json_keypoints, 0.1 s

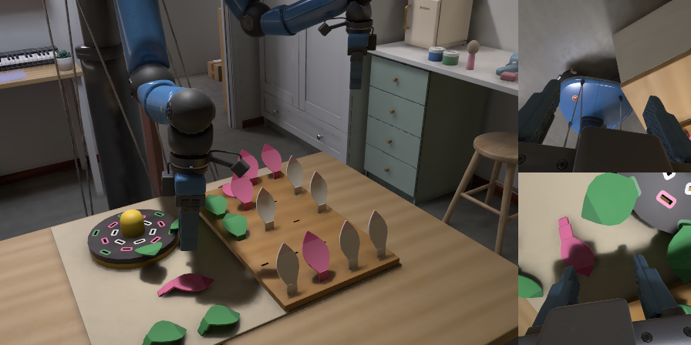R 298 -596 82, -8 -15 -99, -38 92 -11, 62. L 572 22 190, 0 0 -100, 0 -100 0, 94. Base. Camera 581 -1303 581, -18 87 -45, 98 19 -3
{"right": {"points": [306.9, -577.6, 200.4, 313.2, -633.3, 86.7, 282.4, -558.3, 77.5]}, "left": {"points": [571.3, 21.7, 310.5, 571.6, -35.1, 190.4, 571.6, 78.9, 190.6]}, "base": [0.0, 0.0, 0.000]}

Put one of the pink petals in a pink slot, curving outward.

{"right": {"points": [365.6, -588.1, 185.7, 342.8, -654.2, 80.0, 303.4, -582.9, 75.4]}, "left": {"points": [571.1, 22.1, 310.5, 571.4, -34.7, 190.5, 571.4, 79.3, 190.6]}}
